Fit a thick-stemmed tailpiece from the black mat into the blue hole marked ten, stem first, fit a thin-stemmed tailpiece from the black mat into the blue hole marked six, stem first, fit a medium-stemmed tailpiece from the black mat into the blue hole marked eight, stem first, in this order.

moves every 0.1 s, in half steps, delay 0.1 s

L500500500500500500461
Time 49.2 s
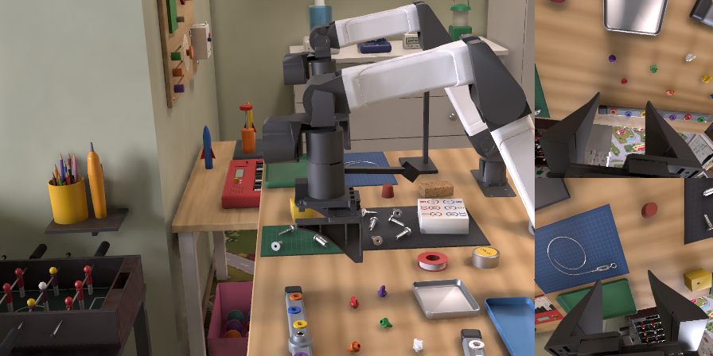C518 R539619661503600499491499400075 L526621514502600500491501400075

L504500514501504503500
L511498539504510506500
L519498559506518508500
L522498570509530511500
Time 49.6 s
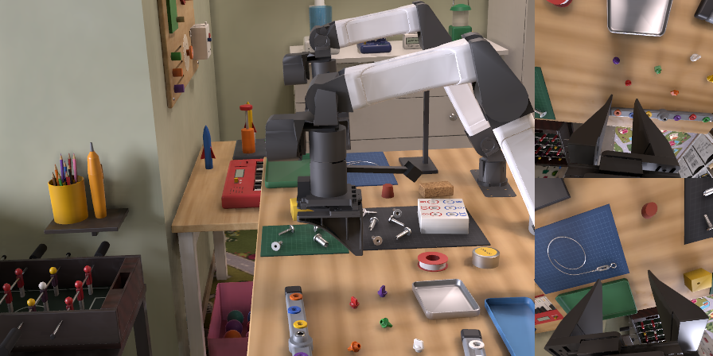C518 R539619661503600499491499400075 L528621520499600502485502401036

L526500577510536514500
L528500584512538514500
L532500592512538514500
L534502599513538512500
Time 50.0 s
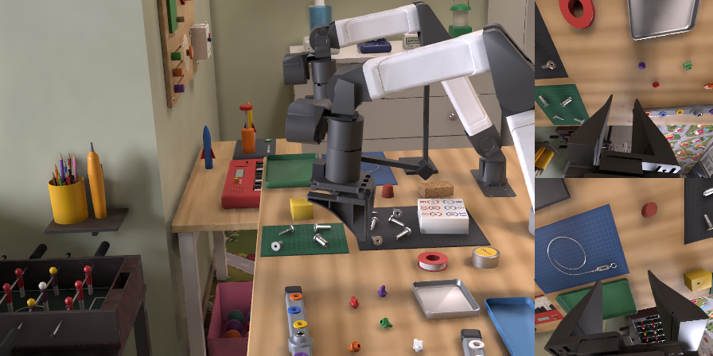C518 R539619661503600499491499400075 L532621534493599510463507407036

L539504603513538512500
L543508608513538512500
L545510609513538512500
L544512611511536512500
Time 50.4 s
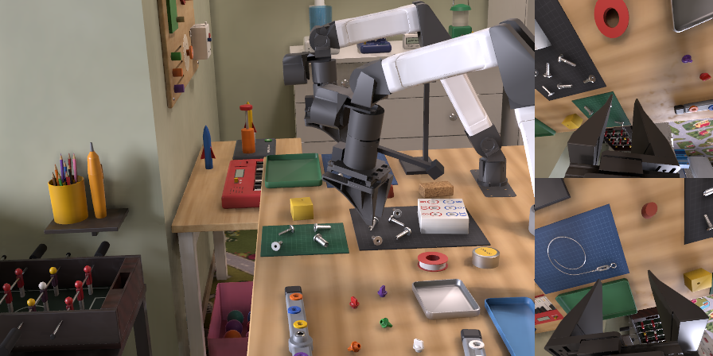C518 R539619661503600499491499400075 L540623554489597520440510420036

L543512610512536510500
L539508613513538511500
L538512611513538512500
L537514608513538512500
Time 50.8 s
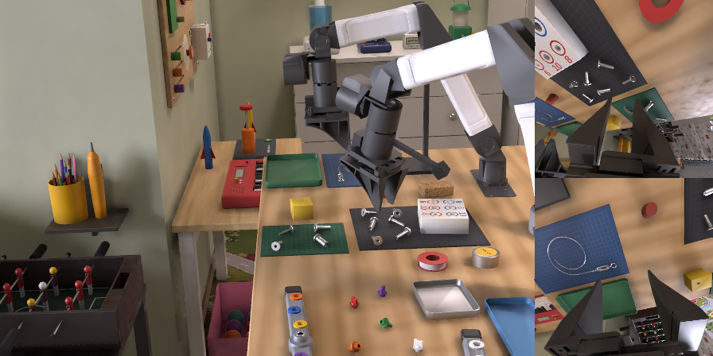C518 R539619661503600499491499400075 L547624576487594532422510438036

L537516602513538511500
L535516595513538511500
L534518584513538512500
L531522575513538512500
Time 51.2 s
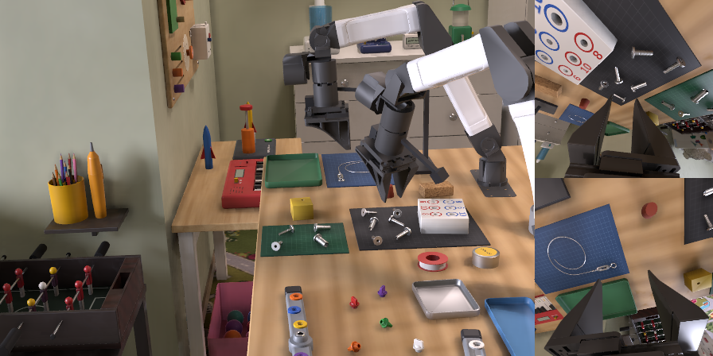C518 R539619661503600499491499400075 L554627595490590542408508461036

L527524561513538511500
L523526547512538508500
L517526533510536507500
L512524521508528507500
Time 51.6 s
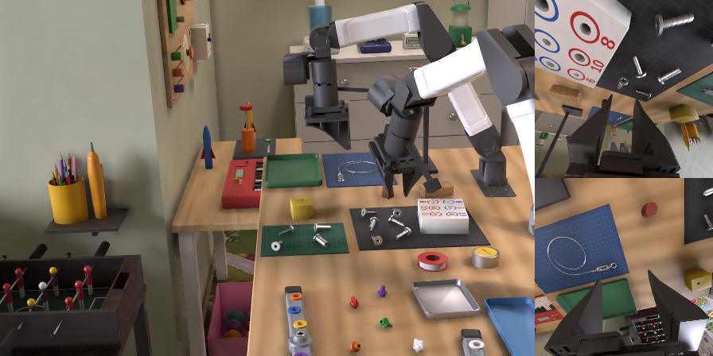C518 R539619661503600499491499400075 L559631606495585552401503485036

L508518509505520504500
L505512504503512503500
L505506504504508501500
L502506501502504501500
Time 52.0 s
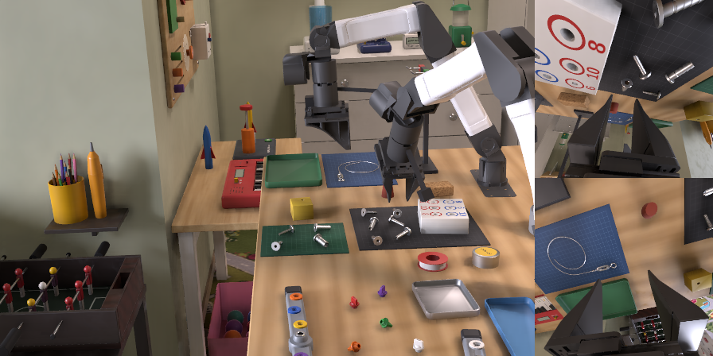C518 R539619661503600499491499400075 L559633608498583556400500497036

hold
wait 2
L497512497503502499500
L492526493
L492534491505504497500
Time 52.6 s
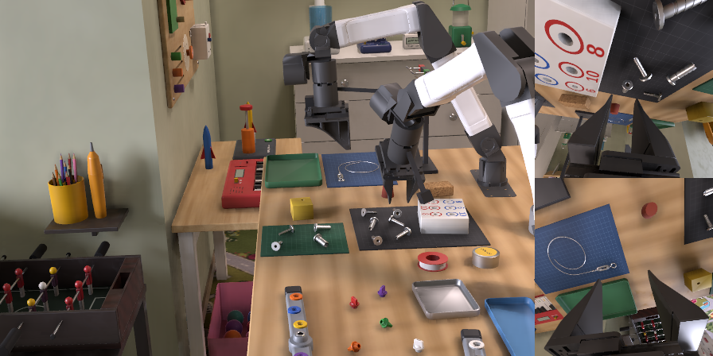C518 R539619661503600499491499400075 L559634608499583556400500498036

L494532494
L497528497
L500522500
L500516500
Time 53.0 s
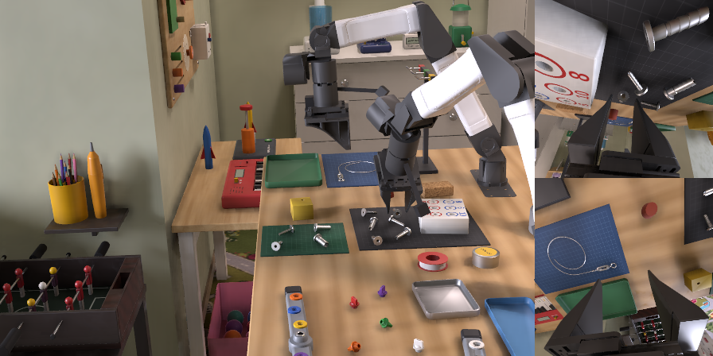C518 R539619661503600499491499400075 L558640607501581558400501499036

hold
hold
L499508497
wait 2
L503508499500502500464
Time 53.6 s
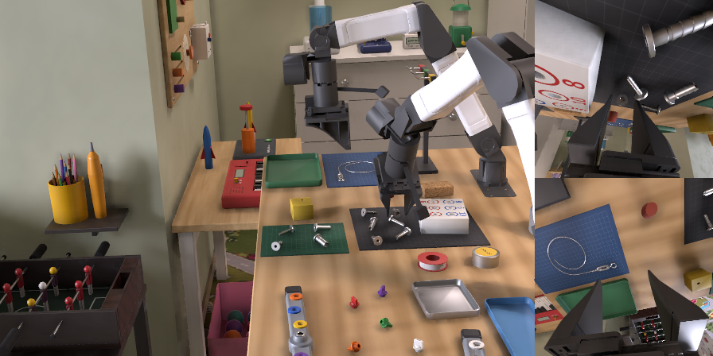C518 R539619661503600499491499400075 L558641607500581558400501499036

hold
L497508497499500497500
L499506497
hold
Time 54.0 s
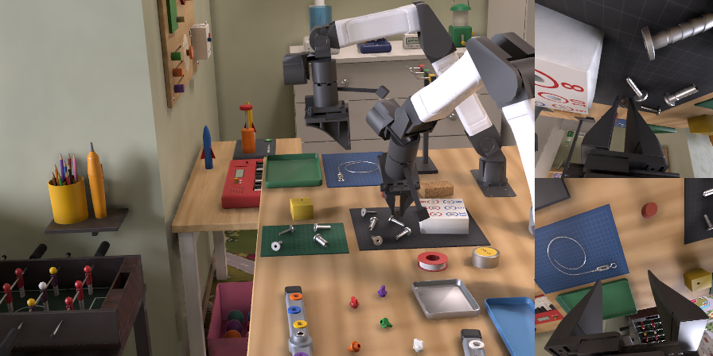C518 R539619661503600499491499400075 L558641607501581559400501500016

hold
L499494497494492492500
L499482496491484482500
L501472496489476475500
L504470493488472473500
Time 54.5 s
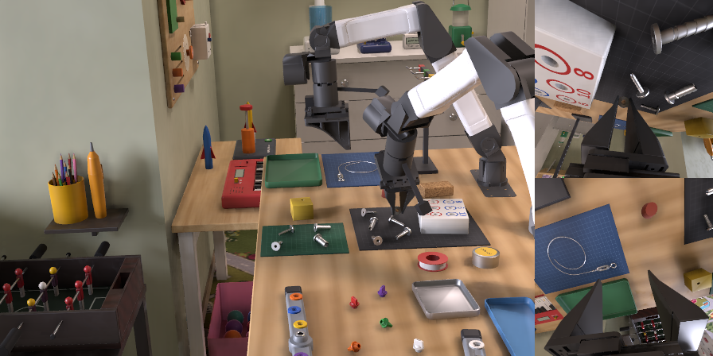C518 R539619661503600499491499400075 L559639606503583556401508493016

L509470492486472470500
L511470491486472470500
L512472489486472470500
L512474487486470472500
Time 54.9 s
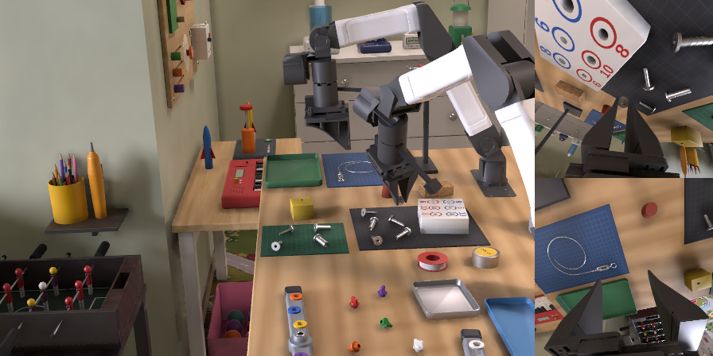C518 R539619661503600499491499400075 L560633605509587549407525473016

L515476486484470472500
L517476487484472472500
L519476485484472472500
L519478485486470472500
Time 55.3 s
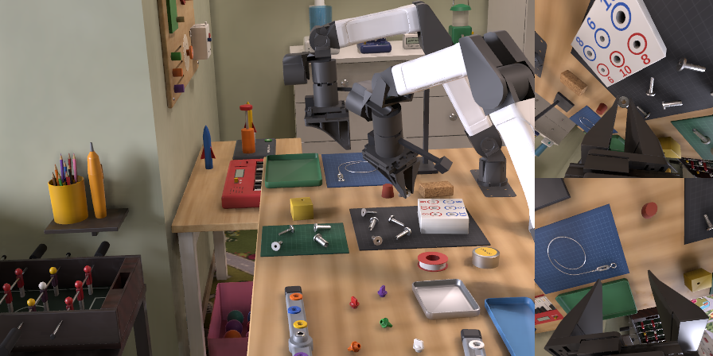C518 R539619661503600499491499400075 L564628602517589542420537453016

L522480484486470472500
L522484484484470472500
L523486482484470472500
L521486481484470472500
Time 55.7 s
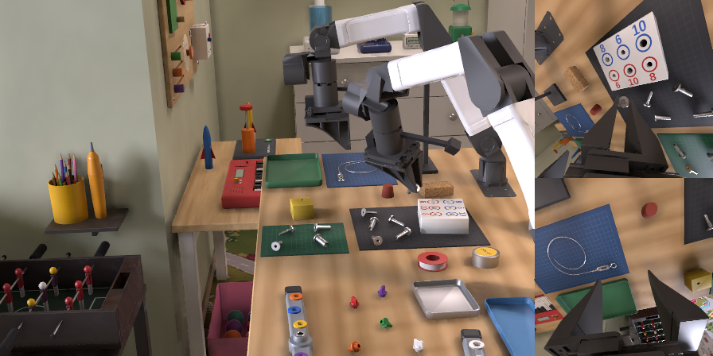C518 R539619661503600499491499400075 L569624598526589537441545432016

L521484479484470472500
L524484478483470474500
L526484479485470474500
L525486481485472474500
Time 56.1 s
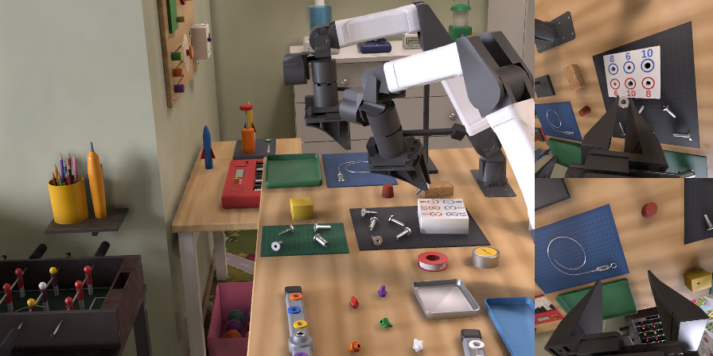C518 R539619661503600499491499400075 L572622594534588533462545419016

L523486480485472474500
L521486481483470474500
L521490481483470474500
L520492483483470474500
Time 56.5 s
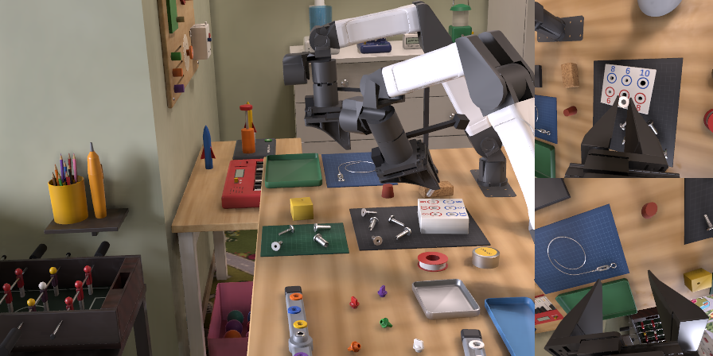C518 R539619661503600499491499400075 L577620591543585531486540409016

L519494485483472474500
L519494487483472474500
L518496489483470474500
L516498488483470474500
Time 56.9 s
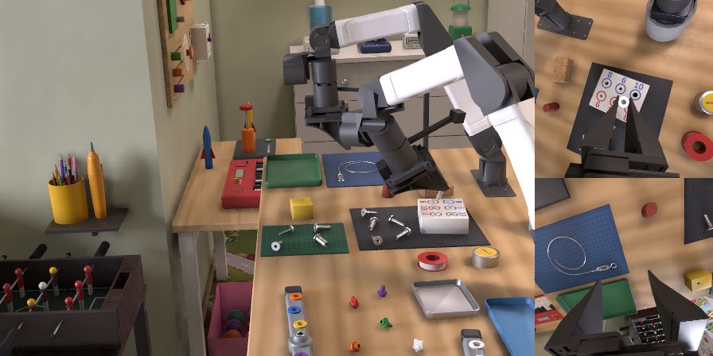C518 R539619661503600499491499400075 L580620588552580530510529405016

L514500490483470474500
L511500493483472476500
L510502495483472476500
L506502496483472476500
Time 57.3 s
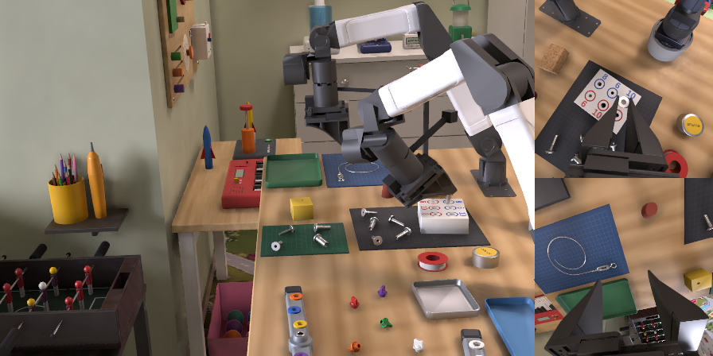C518 R539619661503600499491499400075 L583621586560574531534512407016

L503506497484476478500
L500506500488480484500
L502508501492486487500
hold
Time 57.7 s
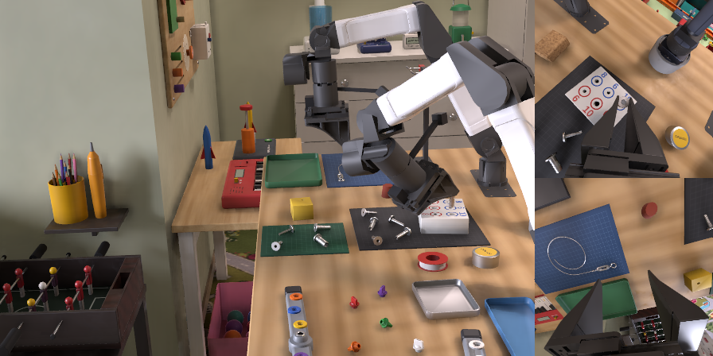C518 R539619661503600499491499400075 L583622586564569533547499412016

L499504502497496495500
L497502501
hold
hold
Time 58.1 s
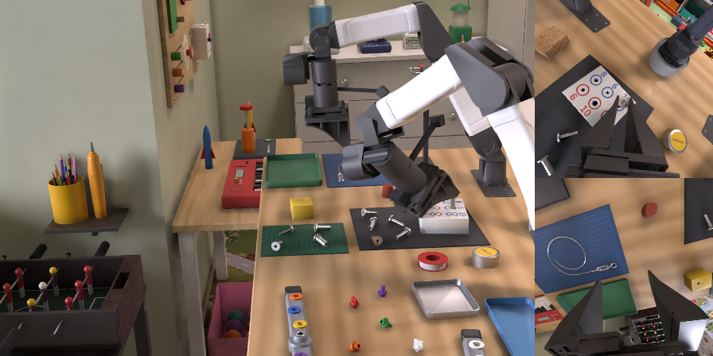C518 R539619661503600499491499400075 L583623586565568533548497412016

hold
L498504499
L497508497501500496500
L498510499
L498512499
L498512499
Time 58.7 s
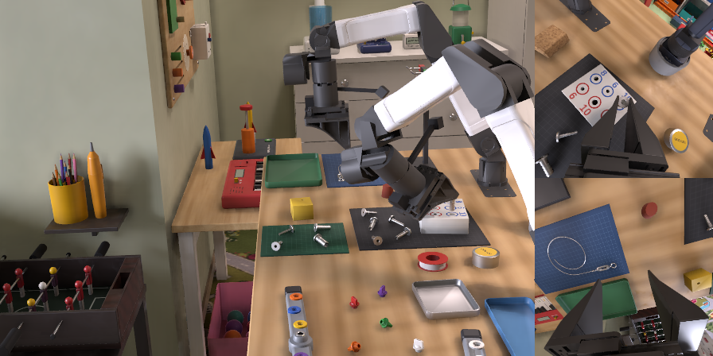C518 R539619661503600499491499400075 L583624586566568533548497412016

L500512500
L500510500
L498508499
L500508500
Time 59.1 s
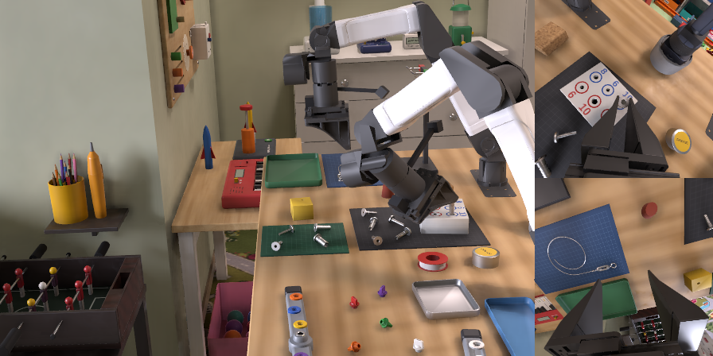C518 R539619661503600499491499400075 L583626586566568533548497412016

hold
L500508500
L500510500
L498514499
L498518499
hold
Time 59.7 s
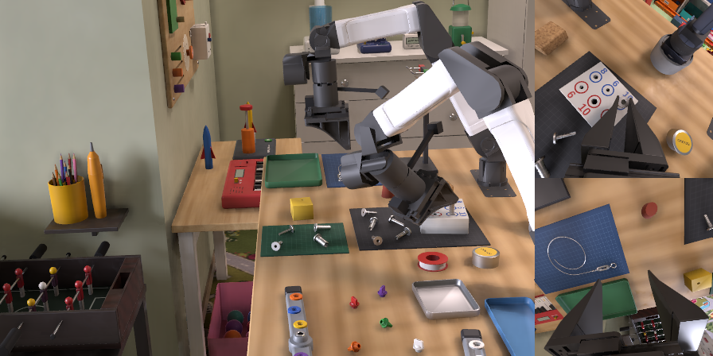C518 R539619661503600499491499400075 L583626586566567534548497412016

hold
hold
L503522499497502501500
L504532499
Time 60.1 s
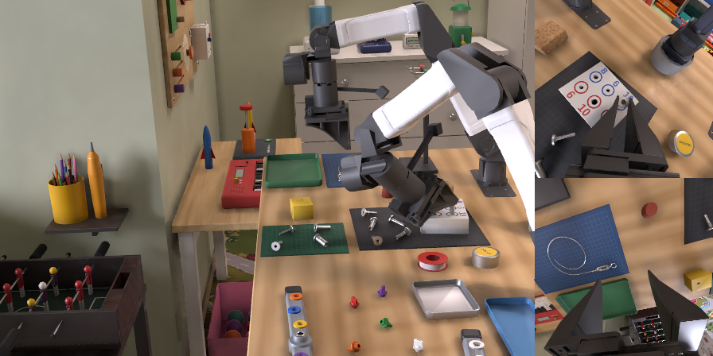C518 R539619661503600499491499400075 L583627586566567534548497412016

L500532500
L500522500497500501500
L500514500
hold
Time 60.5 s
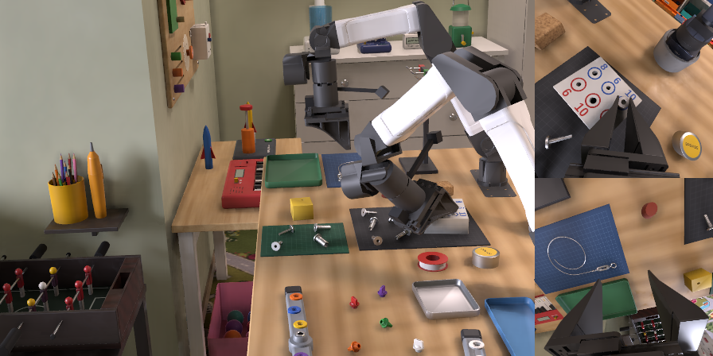C518 R539619661503600499491499400075 L584631586566567533548496412016

hold
L497502501499500502511
L497498501500500500500
L499494502
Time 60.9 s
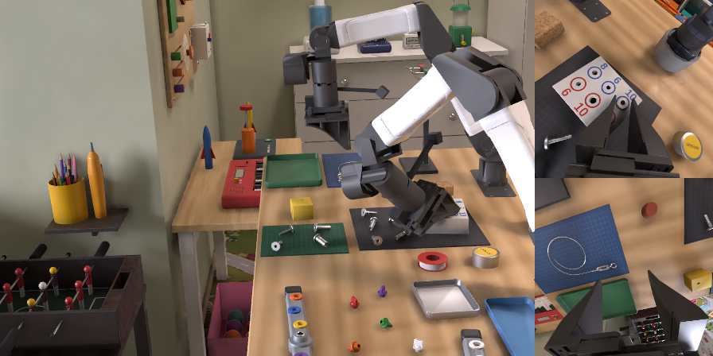C518 R539619661503600499491499400075 L583631586566567534548496412027

L501492503
L501494503501500503500
hold
hold
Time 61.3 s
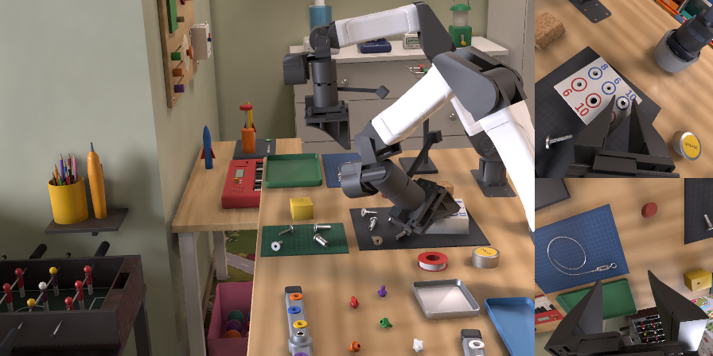C518 R539619661503600499491499400075 L584630587566567533548496412027

hold
R499498497497488503461 L494486494499498510508
R498496493494476506500 L482476484495496522500
R501496492491468508500 L465466464493494529500
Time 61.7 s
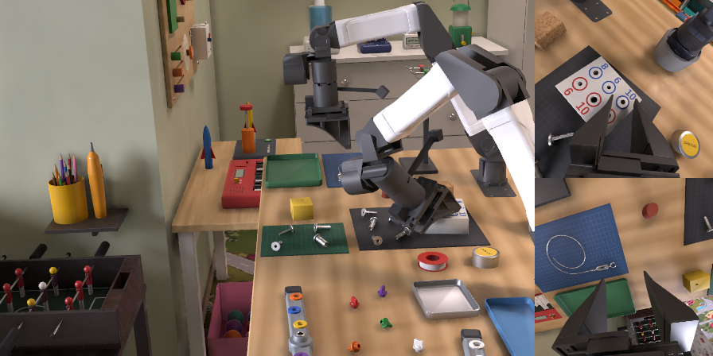C518 R539619661502600498496498400052 L583629586563570533549498413035

R502496486489462507500 L447466443490494532500
R502496480489460507500 L433472428488492532500
R504498474489460507500 L429476425489494528500
R506500468487460506500 L424480421490494526500
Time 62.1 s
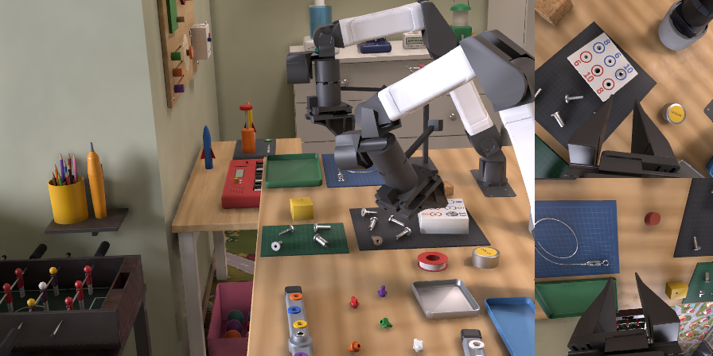C518 R540619658499600492521492402036 L572624575546584531553502415035

R508500467487460506500 L422482421490496524500
R508502463489458509500 L423486419490496524500
R509502459489458509500 L423488419491496522500
R510502455489460507500 L425494419489494520500
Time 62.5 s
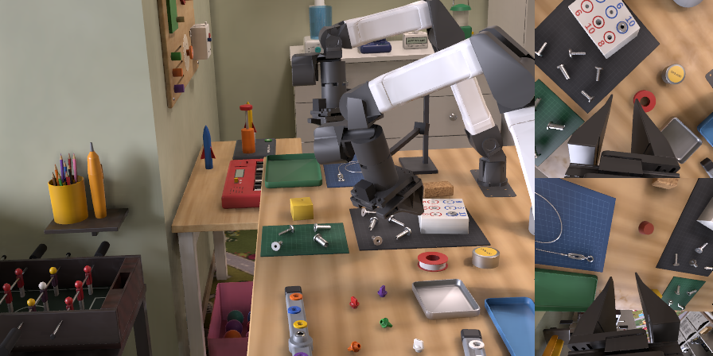C518 R541619651499599483547486413036 L557622559531592525555505417035

R510500455489460507500 L426498424488494517500
R511502451487460506500 L426502424486494517500
R515502448487458506500 L424502421486496519500
R513504445489460507500 L423502419485496520500
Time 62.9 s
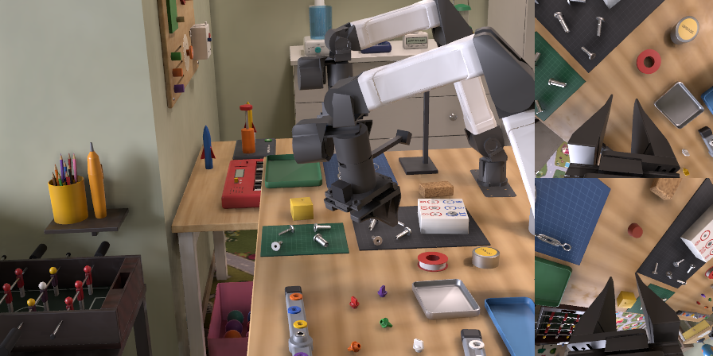C518 R543620642501597476569482430036 L542621545517597519558506418035

R512504443489458509500 L421502418485494520500
R512506443487460508500 L422502421483492522500
R514506444487460506500 L426502424481492521500
R514506442489460507500 L439502434485494514500
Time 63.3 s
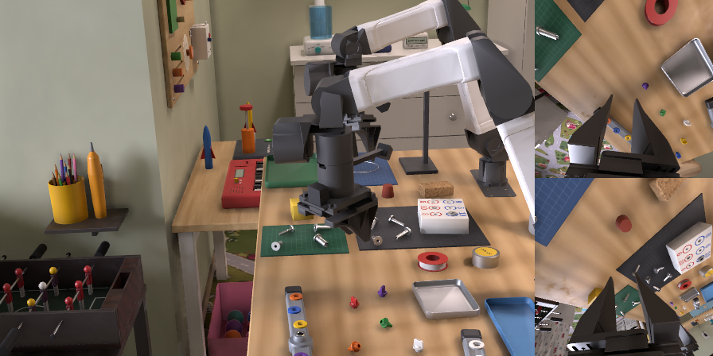C518 R546621630505595468588481456036 L525622527500600507561505421035

R512506443489460507500 L460502449494498504500
R512506443487458506500 L478502470
R511508445487458506500
R513516447488460505500
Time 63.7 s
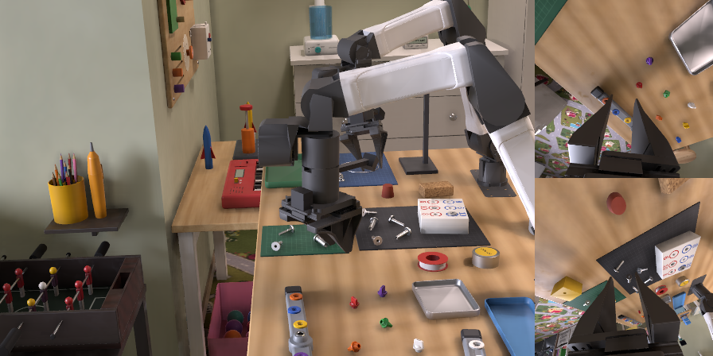C518 R548622621509593464596482479036 L520622521498600504561505421035

R515522448491460503500
R514522450491460503500
R515520452488460505500
R514518456488460505500
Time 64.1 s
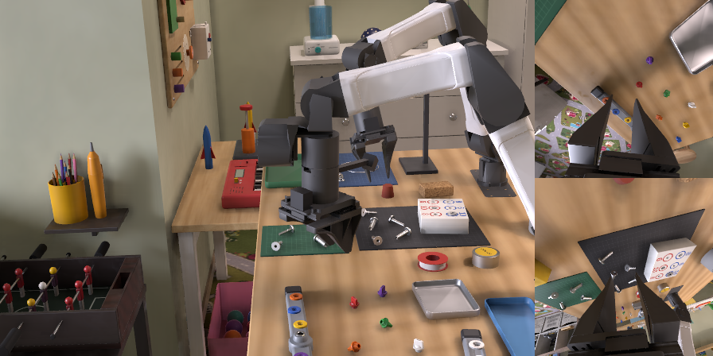C518 R551625611516591461599485507036 L520622521498600504561505421035

R513518458490460505500
R511518459490458505500
R510516463488458505500
R510516470488460505500
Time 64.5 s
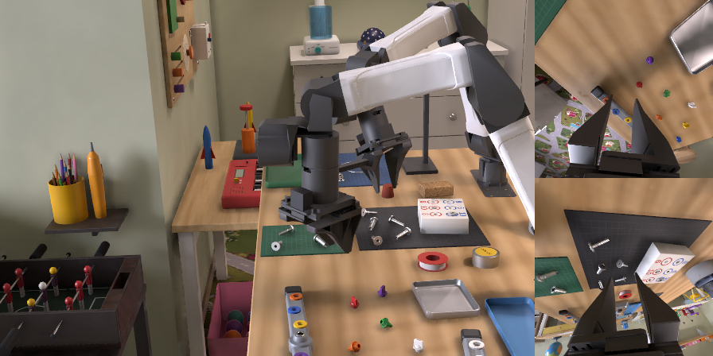C518 R553629603524588460593490535036 L520622521498600504561505421035

R509514473488460505500
R507514477488460505500
R507518483488460505500
R506516489491466503500
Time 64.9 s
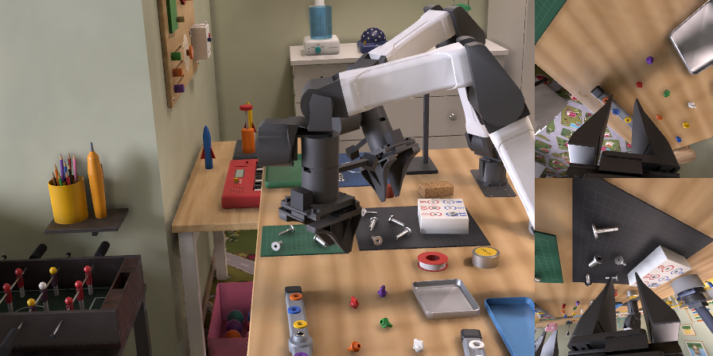C518 R555631599532586461581497559036 L520622521498600504561505421035

R506514494493474502500
R506510496496482501500
R505506497496490499500
R504504499
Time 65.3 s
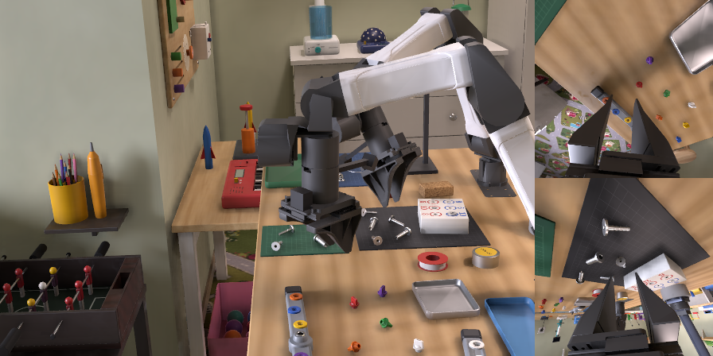C518 R555633598536585462570502571036 L520622521498600504561505421035

hold
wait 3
R499514496497502501500
R498526493497506503500
R499536496499508502500
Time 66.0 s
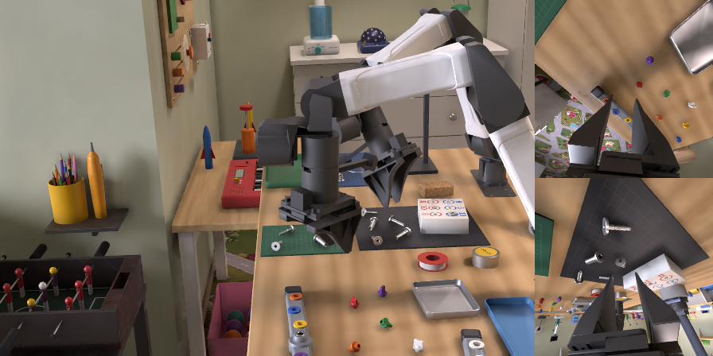C518 R555634597536585462570503571036 L520622521498600504561505421035

R501536496500508500500
R501528496
R501524496
hold
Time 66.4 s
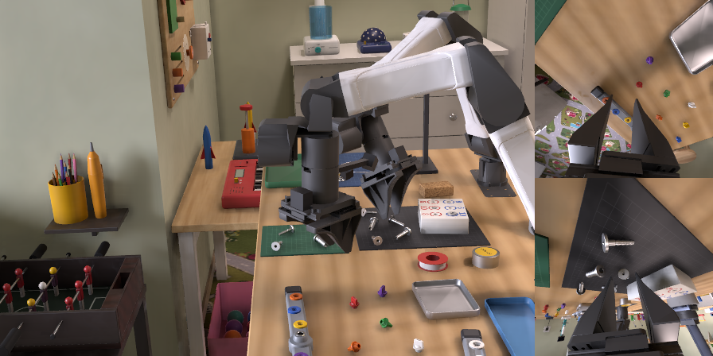C518 R555640597533586460573504568036 L520622521498600504561505421035

R503512499
R504508499
hold
hold
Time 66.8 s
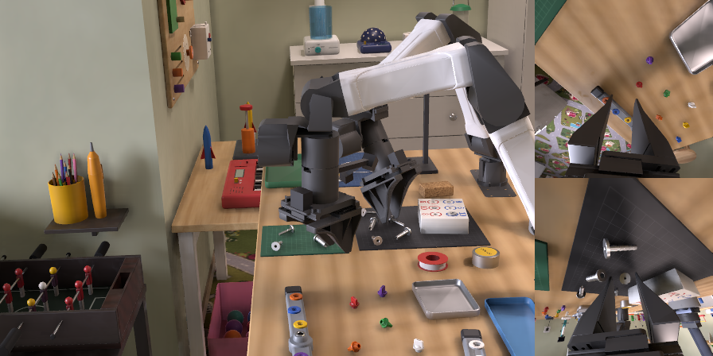C518 R554642597533586460573504568036 L520622521498600504561505421035

hold
R503506499499500497464
hold
hold
hold
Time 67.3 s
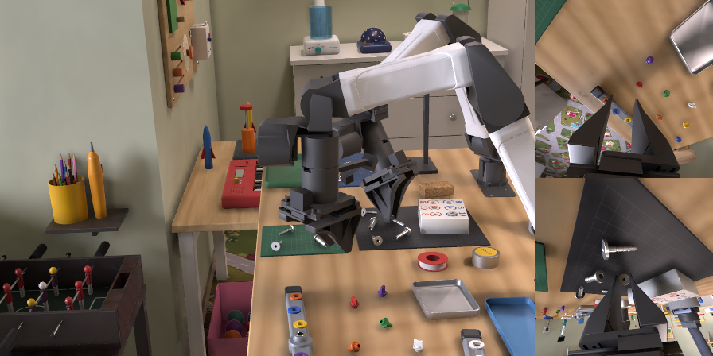C518 R555642597533585459573504568017 L520622521498600504561505421035

R501504498500500500500
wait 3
R500498500504510493500
R500490500508520488500
R502484494509526484500
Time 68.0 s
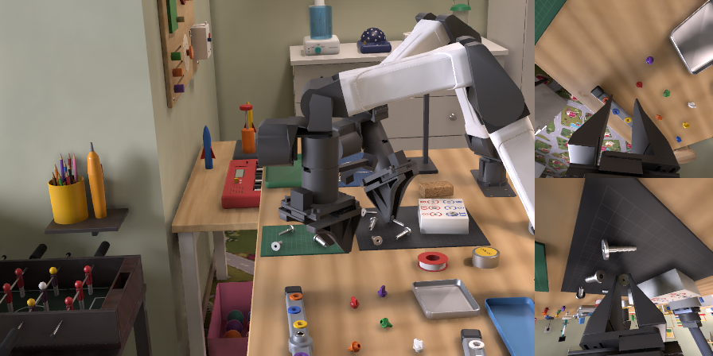C518 R554642597533585459575502566017 L520622521498600504561505421035

R504482493512530483500
R506482496513534479500
R508482496514534477500
R511482497516532478500
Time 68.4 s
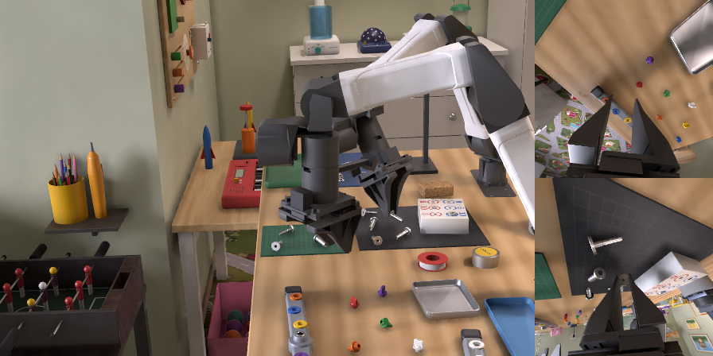C518 R555639596535585459586489550017 L520622521498600504561505421035

R514482496516532478500
R513482498515534480500
R514482496515534480500
R515482499516534478500
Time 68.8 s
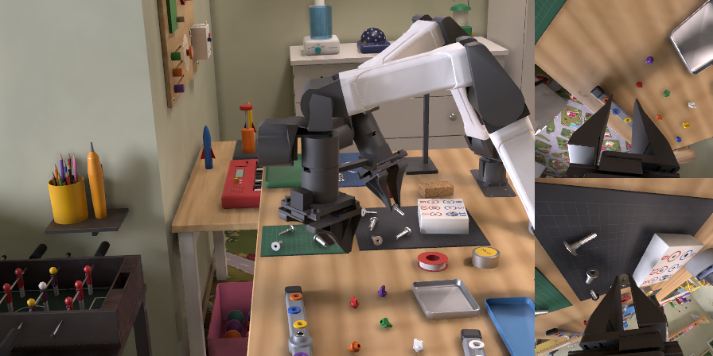C518 R557635596537584460592472528017 L520622521498600504561505421035

R516482497516534478500
R520482496516532478500
R518482497516532478500
R518482495516532478500
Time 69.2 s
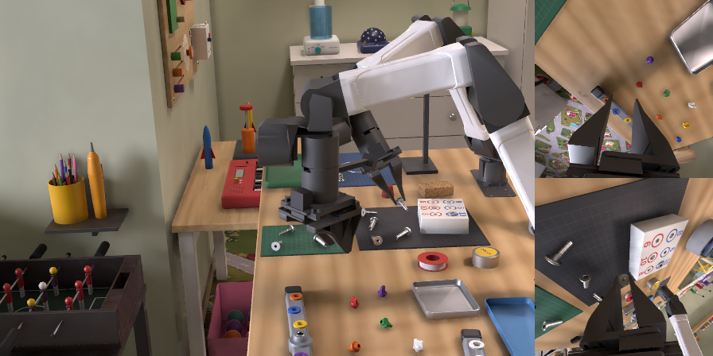C518 R560632596540583460591458503017 L520622521498600504561505421035

R518482495517532478500
R521484494517532478500
R520486496517534478500
R520486496517534478500
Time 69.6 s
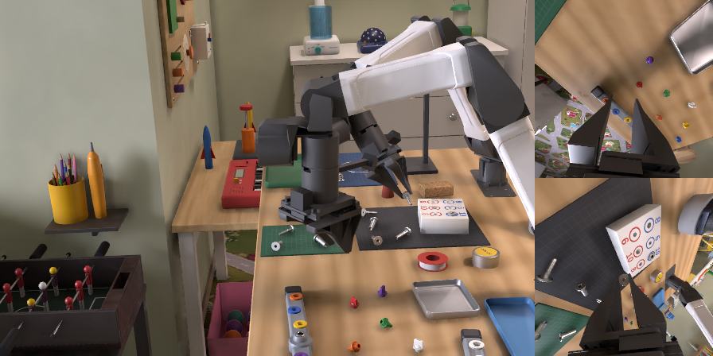C518 R563628596543581461582447479017 L520622521498600504561505421035

R520484496517532480500
R524482497517532478500
R526480498517534478500
R525480500517534478500
